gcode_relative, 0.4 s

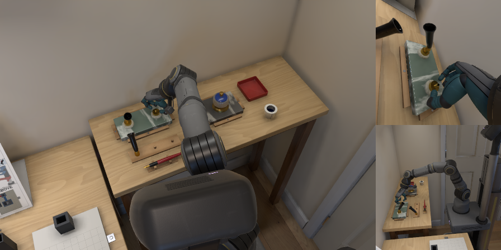R 539 31 40, -1 -2 -100, 77 63 -2, 17, tips 14 18 90, 14 59 91, 5 36 63. Base. Camera -182 220 941, 55 -23 -80, -41 -91 -2

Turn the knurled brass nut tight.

G91 G1 X0.3 Y1.5 Z-0.7 A0.2 B0.1 C42.9 S13.8
M100 (thumb) -0.5 0.9 0.2
M100 (index) 0.4 -0.4 -0.1
M100 (middle) 0.0 0.0 -0.9
